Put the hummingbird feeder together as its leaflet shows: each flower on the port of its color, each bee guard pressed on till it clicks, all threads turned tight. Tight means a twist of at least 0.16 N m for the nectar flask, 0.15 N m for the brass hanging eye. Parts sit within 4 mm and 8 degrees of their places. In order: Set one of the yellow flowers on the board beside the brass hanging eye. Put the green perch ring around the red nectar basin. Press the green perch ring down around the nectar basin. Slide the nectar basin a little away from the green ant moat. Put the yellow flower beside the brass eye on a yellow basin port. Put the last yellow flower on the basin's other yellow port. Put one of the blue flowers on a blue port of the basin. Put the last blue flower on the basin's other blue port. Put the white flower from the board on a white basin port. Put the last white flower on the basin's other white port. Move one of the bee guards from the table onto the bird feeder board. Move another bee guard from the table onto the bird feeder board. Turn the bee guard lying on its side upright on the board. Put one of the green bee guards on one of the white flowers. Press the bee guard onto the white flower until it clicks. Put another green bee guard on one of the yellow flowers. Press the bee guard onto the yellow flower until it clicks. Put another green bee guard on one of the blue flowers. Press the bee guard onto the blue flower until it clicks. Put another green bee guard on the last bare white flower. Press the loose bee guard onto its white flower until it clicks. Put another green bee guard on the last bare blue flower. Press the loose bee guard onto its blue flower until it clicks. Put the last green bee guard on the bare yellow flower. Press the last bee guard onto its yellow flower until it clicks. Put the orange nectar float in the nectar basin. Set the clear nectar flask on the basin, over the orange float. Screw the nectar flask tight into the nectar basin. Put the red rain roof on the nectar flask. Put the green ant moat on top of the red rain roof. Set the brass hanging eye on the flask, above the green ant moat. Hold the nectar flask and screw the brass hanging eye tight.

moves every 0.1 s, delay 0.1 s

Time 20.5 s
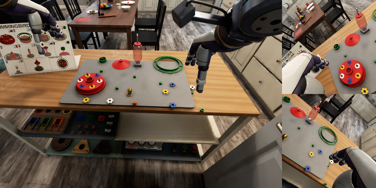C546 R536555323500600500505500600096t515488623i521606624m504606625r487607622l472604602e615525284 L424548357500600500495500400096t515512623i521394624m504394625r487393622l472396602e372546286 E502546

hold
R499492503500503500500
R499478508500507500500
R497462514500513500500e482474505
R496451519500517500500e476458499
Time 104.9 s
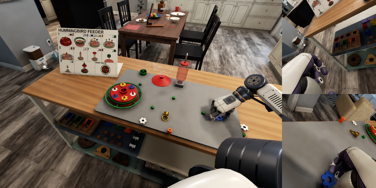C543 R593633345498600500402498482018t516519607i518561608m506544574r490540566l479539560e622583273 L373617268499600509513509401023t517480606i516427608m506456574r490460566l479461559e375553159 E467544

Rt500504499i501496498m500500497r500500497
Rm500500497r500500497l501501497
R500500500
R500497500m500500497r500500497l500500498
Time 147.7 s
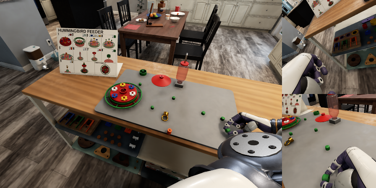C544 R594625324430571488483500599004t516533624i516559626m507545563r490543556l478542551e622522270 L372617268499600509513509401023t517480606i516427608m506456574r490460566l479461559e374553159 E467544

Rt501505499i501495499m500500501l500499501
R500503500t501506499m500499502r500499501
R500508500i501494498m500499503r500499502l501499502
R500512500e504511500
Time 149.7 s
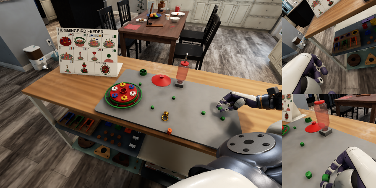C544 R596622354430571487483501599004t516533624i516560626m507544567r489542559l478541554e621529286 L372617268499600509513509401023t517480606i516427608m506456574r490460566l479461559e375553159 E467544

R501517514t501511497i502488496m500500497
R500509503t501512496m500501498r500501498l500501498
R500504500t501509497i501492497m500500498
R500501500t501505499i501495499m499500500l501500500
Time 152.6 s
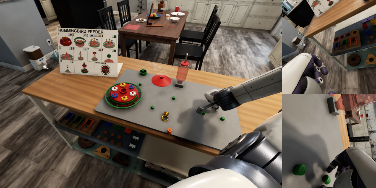C543 R594629362554584510483500598017t514524625i515569625m506543574r490541566l479539559e609519304 L373617268499600509513509401023t517480606i516427608m506456574r490460566l479461559e375553159 E467544

R500503500502500488500
hold
Ri500499500
R501501500
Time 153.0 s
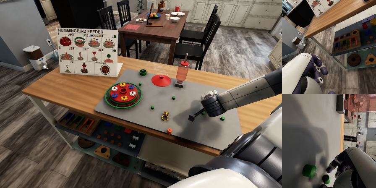C543 R594629362570571512483500599016t515526624i515569626m506543574r490541566l479539559e610528308 L372617268499600509513509401023t517480606i516427608m506456574r490460566l479461559e375553159 E467544

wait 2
Rt500504501i500494500
hold
Rt500504500i500493500
Rt501506500i501493500
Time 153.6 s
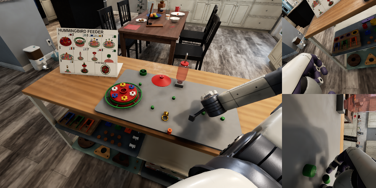C543 R594629362570571512483500599012t515527625i515566626m506543574r490541566l479539559e610528309 L372617268499600509513509401023t517480606i516427608m506456574r490460566l479461559e375553159 E467544

Rt501507499i501492499
Ri501491499
Rt500505500i501491499
Rt500503499i501494498
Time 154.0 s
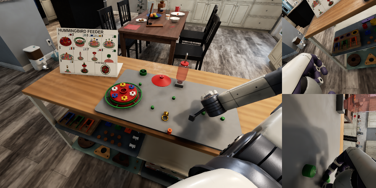C543 R594629362570571512483500599005t515533625i515561627m506543574r490541566l479539559e610528308 L372617268499600509513509401023t517480606i516427608m506456574r490460566l479461559e375553159 E467544

Rt501508497i502490496m500500498r500500498l500501498
Rt501512496i502486495m501500497r500500497l501500497
R501500499499500503500i502487496l501501497
R501496499499500507500m500500497r500500497l501501497
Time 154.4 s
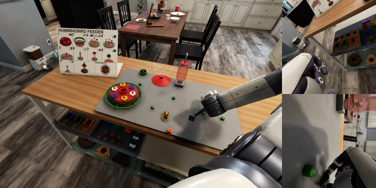C543 R594629362570571512483500599004t515533624i515560626m506544573r490541564l479539558e610528308 L372617268499600509513509401023t517480606i516427608m506456574r490460566l479461559e375553159 E467544

R502495500497500516500m500500497r500500497
R504494502495500526500t501508498i502491497m500500497l500500498
R506494502494500534500t500506498i501493497m500500497r500500497l500500498
R507494501493501538500t501508497i502491497m500500497l500500498
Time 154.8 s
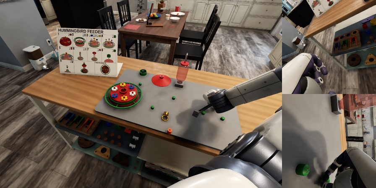C543 R594628362550586509483500599004t515533624i516559626m507544569r490541561l479540555e609516301 L372617268499600509513509401023t517480606i516427608m506456574r490460566l479461559e375553159 E467544

R507496500493500539500t501510497i501490497m500500497r500501497l500501498
R508497501493500540500t501512497m500500497l500501498
R507499501493500539500i501488496m500500497
R507499501493500539500i502488496m500501498r499501499l500501499
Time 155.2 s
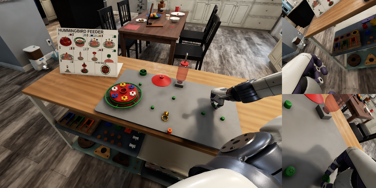C543 R596627362501600501484500599004t515533624i516560626m507544565r491541557l479541552e615516289 L372617268499600509513509401023t517480606i516427608m506456574r490460566l479461559e375553159 E467544

R506501501493499539500t501510497i502489497m500501498r499501499
R506502501493499539500t501506498i501493498m500501499
R505502501493500536500t501505498i501494498m500500501r500501500
R504502501494500532500t501506498m500499502r500500501l500499501
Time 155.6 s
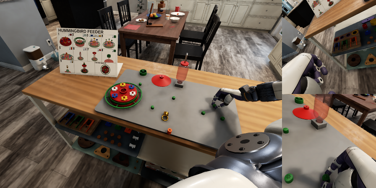C543 R596627362457590493483500599004t515533624i516560626m507545563r490542557l478542551e619525288 L372617268499600509513509401023t517480606i516427608m506456574r490460566l479461559e375553159 E467544

R502501501496500524500i501495498
Rm500500502r500500502l501499502
Rt500506499
Rr500500501
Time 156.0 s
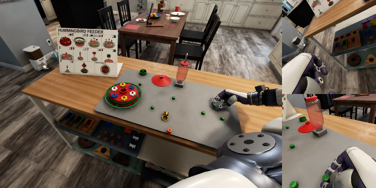C544 R596627362430571488483500599004t516533624i516560625m507544565r490542558l478541552e620535292 L372617268499600509513509401023t517480606i516427608m506456574r490460566l479461559e374553159 E467544

Rm500500501
R500501500
R500505500
R500509500
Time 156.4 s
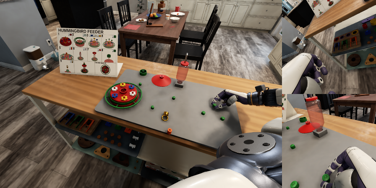C543 R596627362431571488483500599005t515533624i516560625m507544566r490542559l479541553e621535292 L372617268499600509513509401023t517480606i516427608m506456574r490460566l479461559e375553159 E467544

R500508500
hold
hold
Rt500508498i501492498
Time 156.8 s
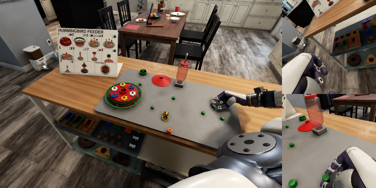C543 R596629362431571488484500599004t516533624i516560625m507544566r490542559l479541553e620536294 L372617268499600509513509401023t517480606i516427608m506456574r490460566l479461559e375553159 E467544

Ri501491498m500500499r500500499l500500499
Rt500504499i501496499
Rt500499500i500500499m500500501r500500501l500500501
Rt500498500i500503500m500500501r500500501l500500501
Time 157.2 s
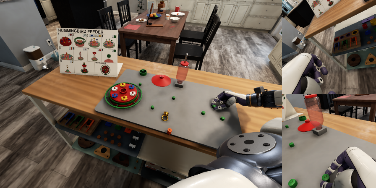C543 R596629363431571488484500599004t516533624i516560626m507544566r490542558l478541553e620536294 L372617268499600509513509401023t517480606i516427608m506456574r490460566l479461559e375553159 E467544

Rt500495500i500504500
Rt499493500i499506500m500500502r500499501l500500501
Ri499507500m500499503r500498503l500500502
Rt498494500m500499505r500499505l500500503
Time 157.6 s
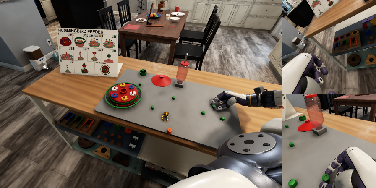C543 R596629362431571488483500599009t517530624i516563625m507544567r490542559l478541554e620536294 L372617268499600509513509401023t517480606i516427608m506456574r490460566l479461559e375553159 E467544

Ri499505500l500500502
R503495501t498496500m499499503r500500503l500500502
R509485502t498499500i499502500m499500503r500500502l501498503
R515476503t500506499i501495499m500500501r500500501l501499502
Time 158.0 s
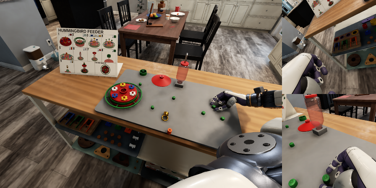C543 R596629362431571488483500599016t516525624i515568625m507543572r490541564l478541557e620536293 L372617268499600509513509401023t517480606i516427608m506456574r490460566l479461559e375553159 E467544

R516472502t501512498i501490498m500501498r500500497l501500499
R513477502t500501500i500499500m500501501r500500501l500500501
R507488501t500503500i500498500m500501500r499500500l500499500e501497495
R502497501t499495501i499504501m500500502r500500502l500500502
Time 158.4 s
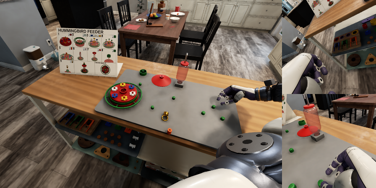C543 R602619363431571489484500599008t515531623i516564624m506544573r490540565l479539558e620531291 L372617268499600509513509401023t517480606i516427608m506456574r490460566l479461559e375553159 E467544

Rl500500501
R500500500500500501500t500496501
hold
hold
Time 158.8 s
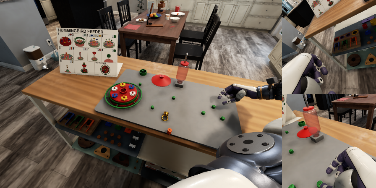C543 R602618363430571488484500599012t515528624i515566625m506543574r490540566l478539560e620531290 L372617268499600509513509401023t517480606i516427608m506456574r490460566l479461559e375553159 E467544

hold
Rt500496501i500506502m500500504
Rt500485502i501515503m499503520
Rt500474501i504523502m498522542
Rt500470499i505526500m497549546
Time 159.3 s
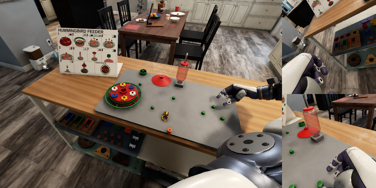C543 R602618363430571488484500599027t515518626i516577627m506544587r490540566l478539560e621532290 L372617268499600509513509401023t517480606i516427608m506456574r490460566l479461559e375553159 E467544

Rt501478498i506524497m501559530
Rt500485497i505515497
Ri504508498m502520500
Rm501506499
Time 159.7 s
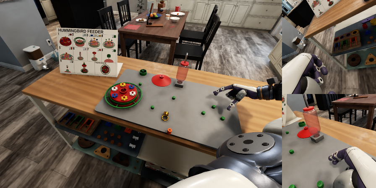C543 R602618363430571488484500599096t515490624i522603625m506603626r490540566l478539560e621532290 L372617268499600509513509401023t517480606i516427608m506456574r490460566l479461559e375553159 E467544

R499499500500500498500t500505501i501494501m500495500
R497496499502501491500t500511501i500489501m500489499
R495493498505502483500t500515501i500487501m500489500
R491490497507503474500t500512500i500490500m500489500
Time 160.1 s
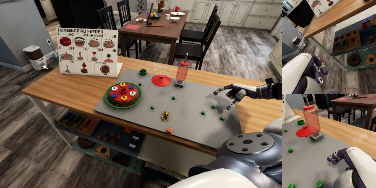C544 R602618363438578491485499599081t515499625i524594626m506596625r490540566l478539560e620527287 L372617268499600509513509401023t517480606i516427608m506456574r490460566l479461559e374553159 E467544

R489489496508503469500t500511500i500490500m500488500
R487489496509504466500t500512500i500490500m500488500
R486491496509504466500t500513500i500490500m500488500
R487495496508504469500t500511500i500490500m500488500
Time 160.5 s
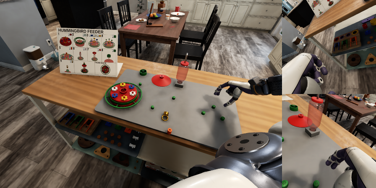C543 R599615362476597503488494599053t515513625i524582626m506582626r490540566l478539560e616513279 L372617268499600509513509401023t517480606i516427608m506456574r490460566l479461559e375553159 E467544

R490498497507503475500t500509500i500488500m500488500
R494499498504502485500t500509500i500492500m500493500
R498500500502501494500t500503499i500497499m500498499
Rt500502500i500496500m500496500
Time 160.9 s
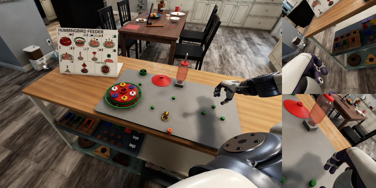C543 R597614361499600509489491599033t515523625i524571626m506571626r490540566l478539560e614509278 L373617268499600509513509401023t517480606i516427608m506456574r490460566l479461559e375553159 E467544

Rt500501499i500496499m500498499
Rt500506499i500494499m500496499r500500498l501500498
Rt500501500i500499500m500499500r500500501l501500500
R499502500499499500500t500501501r500500501
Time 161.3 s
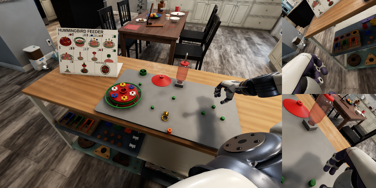C543 R597614362499600509489491599026t515526624i524566625m506568624r490540565l479539559e614509278 L372617268499600509513509401023t517480606i516427608m506456574r490460566l479461559e375553159 E467544

R497511502494499499500t500501500i499500500r500500501
R494522504489499498500t500499500i500501500
R494528504489500499500t500499500
R496528502t500499500
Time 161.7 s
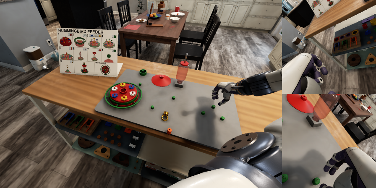C543 R595619362501600500488500599026t515526624i523567625m506568625r490540566l479539560e611507286 L372617268499600509513509401023t517480606i516427608m506456574r490460566l479461559e375553159 E467544

R499522500498500500500
R501517499
R501510499
hold
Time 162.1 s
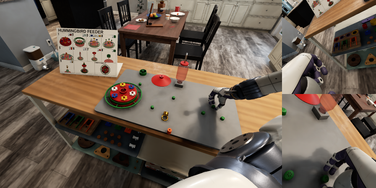C543 R595628362501600497488503599027t515526624i524568625m506568625r490540566l479539560e611513293 L372616268499600509513509401023t517480606i516427608m506456574r490460566l479461559e374553159 E467544

hold
hold
hold
R500500500
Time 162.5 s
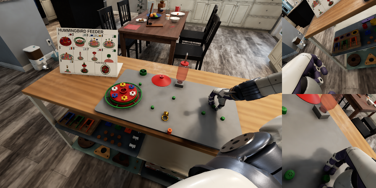C543 R595628362501600497488503599027t515526624i524568625m506568625r490540566l479539560e612513293 L372617268499600509513509401023t517480606i516427608m506456574r490460566l479461559e375553159 E467544

Rt500504500i500495500m500495500
hold
R500500501i500495500m500495500
Rt500503500i500495500m500495500
Rt500503500i500495500m500495500
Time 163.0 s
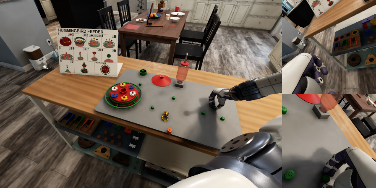C543 R595628362501600497488503599018t515530624i524563625m506563625r490540566l479539560e612513293 L372617268499600509513509401023t517480606i516427608m506456574r490460566l479461559e375553159 E467544

R500500500t500503500i500495500m500495500
Rt500503500i500495500m500495500
Rt500499500i500495500m500497500
Rt500501500i500499500m500499500
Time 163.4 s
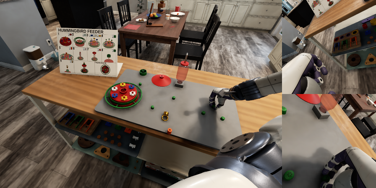C543 R595628362501600497488503599012t515532624i524558626m506558626r490540566l479539560e612513293 L372617268499600509513509401023t517480606i516427608m506456574r490460566l479461559e375553159 E467544

Rt500506499i499498499m500498499r500500499l500500499
Rt501512497i499497498m500496498r500500497l500500497
Rt501512496i499496498m500495497
R500499500t501512496i499494498m500494497r500500497
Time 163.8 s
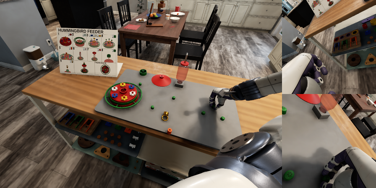C543 R595628362501600497488503599010t515532624i524557626m506557626r490540565l479539558e612513293 L372617268499600509513509401023t517480606i516427608m506456574r490460566l479461559e375553159 E467544

R498493500i499493498r500500497l501501498
R492485501500499500500l501501498
R474480505501497500500r500500497l501501498
R456478508501494500500t501512497r500500497l500500498
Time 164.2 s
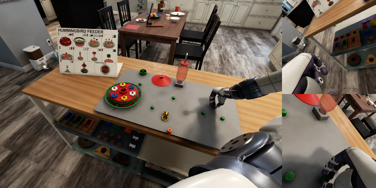C543 R593625363501600497487503599009t516533624i525557625m506557625r490540561l479540555e609509293 L372617268499600509513509401023t517480606i516427608m506456574r490460566l479461559e374553159 E467544

R442478511500493500500m499493498l500500498
R438478512500492500500m499493497r500501497l500500498
R436479513500492500500t501513496i498493498l500501498e464478525
R436479513500492501500m500494497e461479524
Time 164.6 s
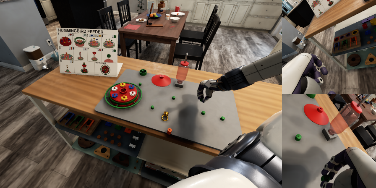C543 R574617366501600497479503598008t516533624i525557625m506556625r491540558l479540553e601503300 L372617268499600509513509401023t517480606i516427608m506456574r490460566l479461559e375553159 E467544

R436479513500492501500e458480524
R436481512501492501500r499501499l500501499e457482521
R435482513501492501500e454484520
R436484512501492501500
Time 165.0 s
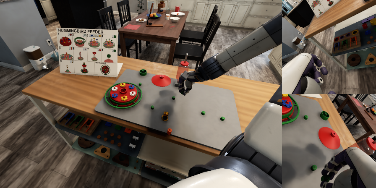C543 R550609372501600498469502595008t516533624i524557626m506556625r490541557l479541551e585495309 L372617268499600509513509401023t517480606i516427608m506456574r490460566l479461559e375553159 E467544

R440486512500493501500i498493497r500502499
R445489511500494501500e463495514
R445491511500494501500e475502514
R441492513501493501500e484510517
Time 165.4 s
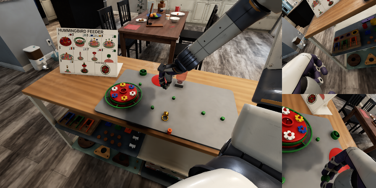C543 R526604376501600498460502592008t516533624i524557625m506556625r490543556l478542551e567490316 L373617268499600509513509401023t517480606i516427608m506456574r490460566l479461559e375553159 E467544

R436494513501492500500e485515521
R433497514501492500500e483520525
R433500513500492501500e484527529
R433505513500492501500e486535533
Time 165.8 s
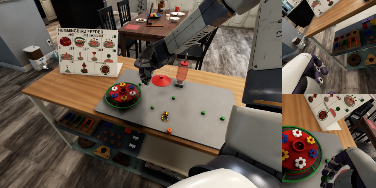C543 R499602382501600499450501586008t516533624i524557625m506556625r490543556l478542551e557498326 L372617268499600509513509401023t517480606i516427608m506456574r490460566l479461559e375553159 E467544

R435510513501492501500e486543535
R437517514501492501500e481550535
R442522513501493501500e478551530
R452525511501494501500e477546524
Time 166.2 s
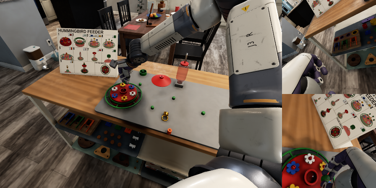C543 R476606386501600499442501581008t516533624i524557625m506556625r490543556l478542551e552511336 L372617268499600509513509401023t517480606i516427608m506456574r490460566l479461559e374553159 E467544

R466521508501496501500e480533515
R483512504e489517507
hold
hold
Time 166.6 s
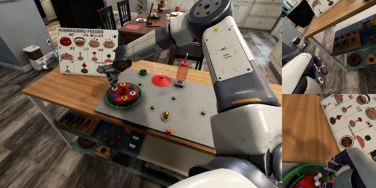C544 R462613389501600499437501578008t516533624i524557625m506556625r490543556l478542551e544524343 L373617268499600509513509401023t517480606i516427608m506456574r490460566l479461559e375553159 E467544

hold
hold
R500500501
R500501501
